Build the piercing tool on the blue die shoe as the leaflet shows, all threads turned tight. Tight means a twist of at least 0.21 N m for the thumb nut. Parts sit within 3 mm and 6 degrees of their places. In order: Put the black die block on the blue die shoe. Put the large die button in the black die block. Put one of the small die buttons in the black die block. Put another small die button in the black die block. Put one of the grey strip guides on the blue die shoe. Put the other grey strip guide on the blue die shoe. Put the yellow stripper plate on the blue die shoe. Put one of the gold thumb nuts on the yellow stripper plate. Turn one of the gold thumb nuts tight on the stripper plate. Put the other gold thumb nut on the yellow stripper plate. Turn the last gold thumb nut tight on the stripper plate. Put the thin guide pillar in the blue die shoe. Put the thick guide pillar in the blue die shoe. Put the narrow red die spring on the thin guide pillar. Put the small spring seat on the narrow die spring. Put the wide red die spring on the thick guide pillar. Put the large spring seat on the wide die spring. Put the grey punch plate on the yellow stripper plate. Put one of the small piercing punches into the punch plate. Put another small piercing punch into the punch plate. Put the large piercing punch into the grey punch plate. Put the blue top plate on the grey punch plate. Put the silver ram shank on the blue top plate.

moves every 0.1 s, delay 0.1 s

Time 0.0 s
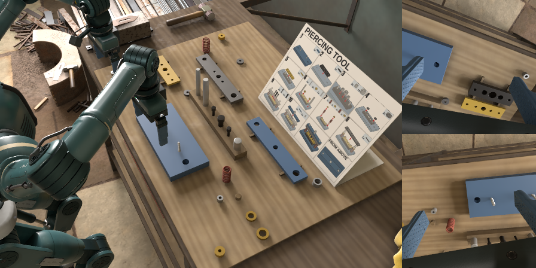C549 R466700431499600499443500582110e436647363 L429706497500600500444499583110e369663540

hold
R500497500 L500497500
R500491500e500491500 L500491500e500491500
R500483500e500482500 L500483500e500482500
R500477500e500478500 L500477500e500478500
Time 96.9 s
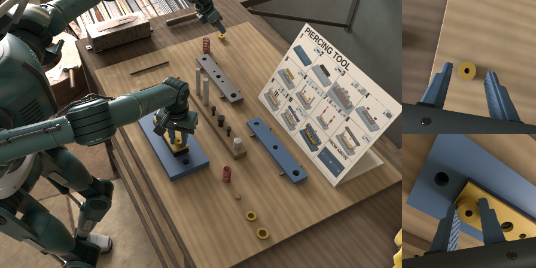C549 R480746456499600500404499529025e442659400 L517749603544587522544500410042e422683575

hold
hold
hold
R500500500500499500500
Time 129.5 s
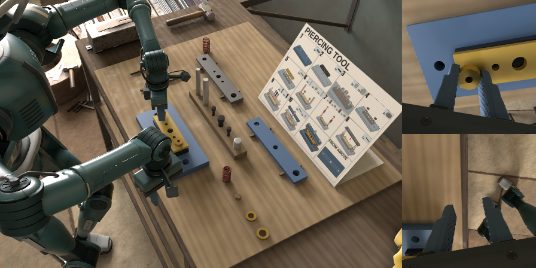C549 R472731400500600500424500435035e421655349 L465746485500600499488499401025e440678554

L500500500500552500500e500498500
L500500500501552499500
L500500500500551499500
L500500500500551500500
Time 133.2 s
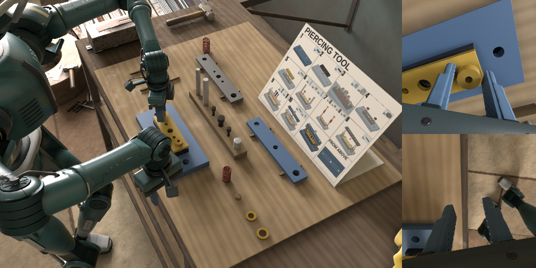C549 R472731400500600500424500435035e422654349 L465746485500600500490500600035e440679554

L500500500500449500500e500498500
L500500500500449500500
L500500500500449499500
L500500500500449499500e499497501
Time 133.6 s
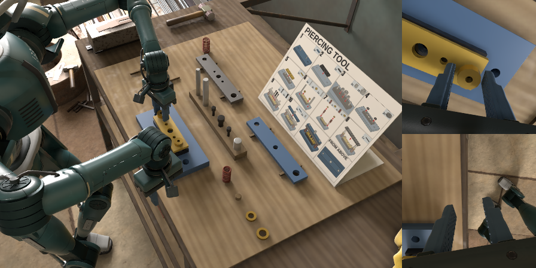C549 R472731400500600500424500435035e422654349 L465746485500600500423500564035e440678554

L499500500499449500500
L500500500499449500500
L500500500500449500500
L500500500500448500500
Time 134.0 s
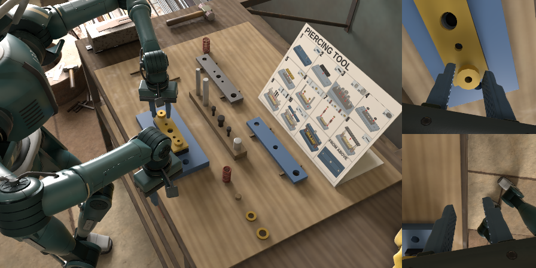C549 R472731400500600500424500435035e421655349 L465746485500600500400500491035e440678555

L500500500500448500500
L500500500500449500500e500496500
L500500500500449500500
L500500500500449500500
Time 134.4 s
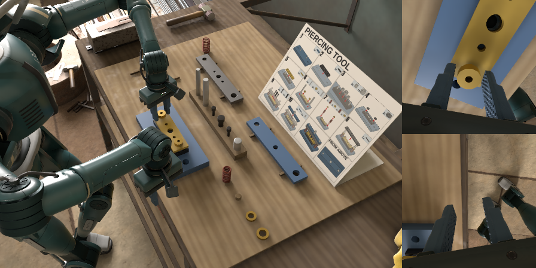C549 R472731400500600500424500435035e421655349 L465746485500600500436500423035e440677554

L500500500500449500500
L500500500500449500500
L500500500500449500500
L500500500500448500500e500497500
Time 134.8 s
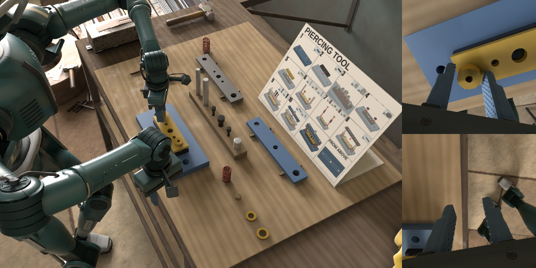C549 R472731400500600500424500435035e421655349 L465746485500600500510500400035e440678554

L500500500500448500500
L500500500500450500500
L500500500500453500500
L500500500500458500500
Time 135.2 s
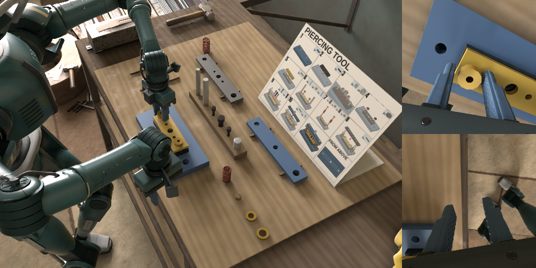C549 R472731400500600500424500435035e421654349 L465746485500600500577500436035e440678554

L500500500500466500500
L500500500500478500500
L500500500500490500500
hold
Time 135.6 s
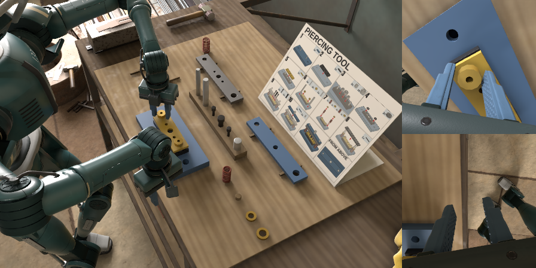C549 R472731400500600500424500435035e421654349 L465746485500600500597500474035e440678554

hold
L500500500500501500465
Le500495499
hold
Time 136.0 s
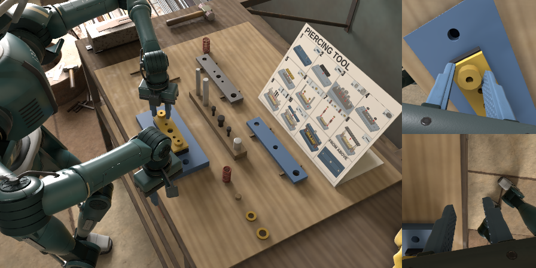C549 R472731400500600500424500435035e421654349 L465746485500600500597500475027e440677554

hold
hold
hold
L500500500500507500500
L500500500500519500500
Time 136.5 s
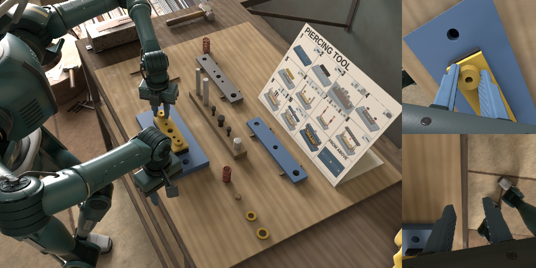C549 R472731400500600500424500435035e421654349 L465746485500600500596500473025e440677554

L500500500500532500500
L500500500500543500500
L500500500500549500500
L500500500500551500500
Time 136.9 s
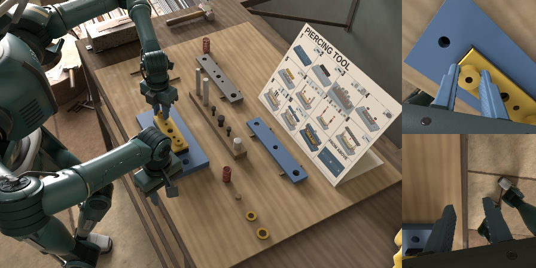C549 R472731400500600500424500435035e421654349 L465746485500600500561500421025e440678554

L499500500500551500500e500499500
L499500500500551500500
L499500500500552500500
L499500500500552500500
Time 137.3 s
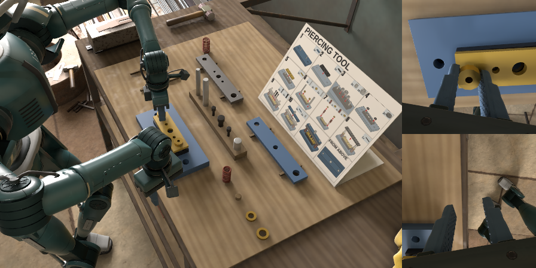C549 R472731400500600500424500435035e422654349 L465746485500600500497500400025e440678554

L499500500500552500500e500497499
L499500500500552500500
L499500500500552500500
L500500500500551500500
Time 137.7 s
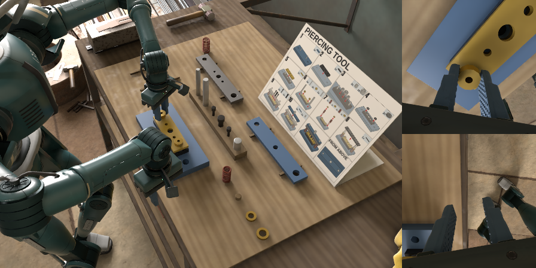C549 R472731400500600500424500435035e421655349 L465746485500600500427499432025e440678554

L500500500500551500500
L500500500500552500500
L500500501500552500500e500499500
L500500501500551499500
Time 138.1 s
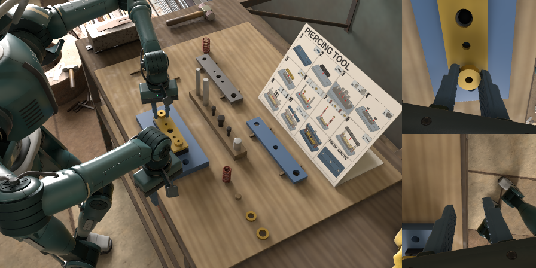C549 R472731400500600500424500435035e421654349 L465746485499600500400499504025e440678554

L500500500500552499500
L500500500500552500500
L500500500500552500500e500499500
L500500500500552499500
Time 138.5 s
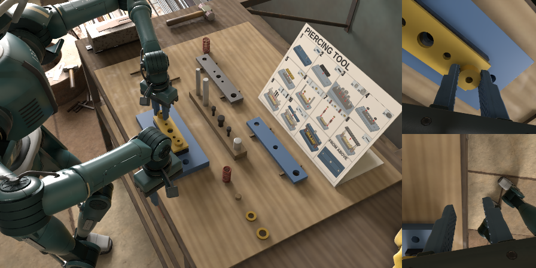C549 R472731400500600500424500435035e421654349 L465746485499600500441500580025e440679554

L500500500500552499500
L500500500500551500500
L500500500500551500500e500499500
L500500500500552500500
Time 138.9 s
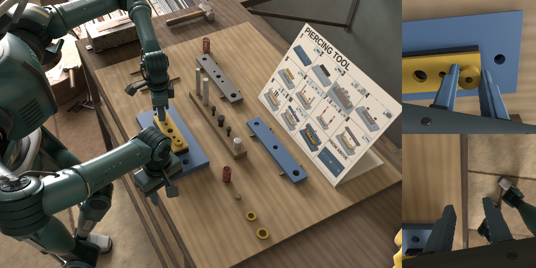C549 R472731400500600500424500435035e421654349 L465746485500600500515500599025e440679554

L500500500500550500500
L500500500500547500500e500498500
L500500500500540500500
L500500500500532500500
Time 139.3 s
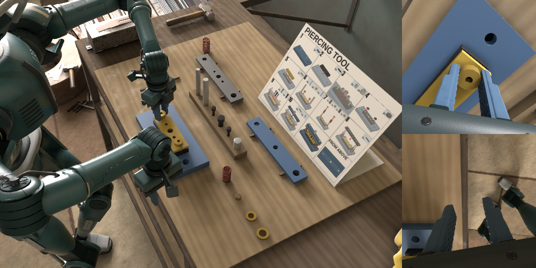C549 R472731400500600500424500435035e422654349 L465746485500600500571500570025e440678554

L500500500500521500500
L500500500500509500500
hold
hold
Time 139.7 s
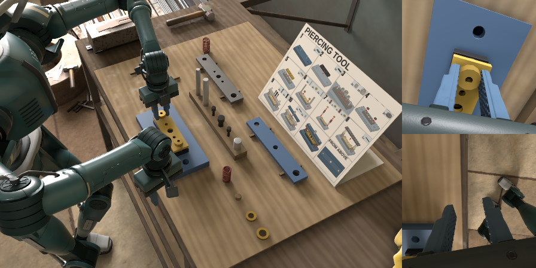C549 R472731400500600500424500435035e422654349 L465746485500600500587500550025e440679554

L500500500500500500510
hold
hold
hold
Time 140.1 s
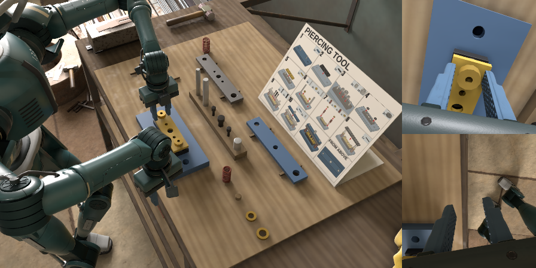C549 R472731400500600500424500435035e422654349 L465746485500600500587500550035e440679554

L500500500500497500500
L500500500500487500500
L500500500500475500500
L500500500500462500500
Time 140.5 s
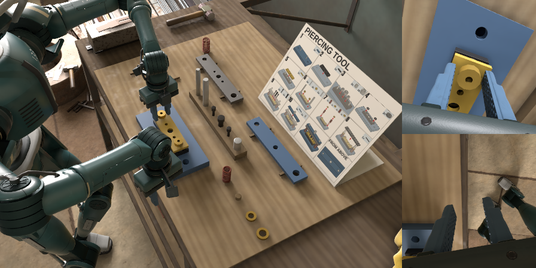C549 R472731400500600500424500435035e422654349 L465746485500600500570500572035e440679554

L500500500500454500500e500499500
L500500500500450500500
L500500500500449500500
L500500500500449500500e500499500
